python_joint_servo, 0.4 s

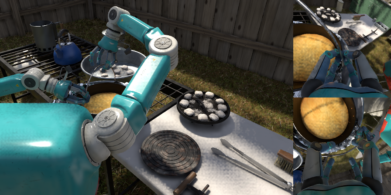R joints 111 57 -79 73 -46 93 110, 525 -168 299, -23 40 -89, -34 82 46, 54, tips 0 -31 122, 39 0 123, 0 36 123, -40 0 123. L joints 77 33 -57 111 -98 40 -31, 406 -119 210, -2 -90 -43, -44 -38 82, 3, tips 0 8 123, 7 0 122, 0 -8 123, -7 0 123. Torso joints 216. Camera -383 -357 754, 83 0 -56, 0 -100 0
right.servo_j([1.937, 1.000, -1.377, 1.276, -0.811, 1.625, 1.925])
right.gripper.move(0.054)
right.move_thumb(0.000, -0.031, 0.122)
right.move_index(0.039, 0.000, 0.123)
right.move_middle(0.000, 0.036, 0.123)
right.move_ring(-0.040, 0.000, 0.123)
left.servo_j([1.338, 0.577, -0.988, 1.936, -1.714, 0.699, -0.534])
left.gripper.move(0.003)
left.move_thumb(0.000, 0.008, 0.123)
left.move_index(0.007, 0.000, 0.122)
left.move_middle(0.000, -0.008, 0.123)
left.move_ring(-0.007, 0.000, 0.123)
torso.move(0.216)

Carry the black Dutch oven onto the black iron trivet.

right.servo_j([1.918, 0.958, -1.375, 1.273, -0.825, 1.621, 1.865])
right.gripper.move(0.056)
right.move_thumb(0.000, -0.033, 0.123)
right.move_middle(0.000, 0.037, 0.124)
left.gripper.move(0.000)
left.move_thumb(0.000, 0.005, 0.121)
left.move_index(0.004, 0.000, 0.120)
left.move_middle(0.000, -0.003, 0.120)
left.move_ring(-0.002, 0.000, 0.120)
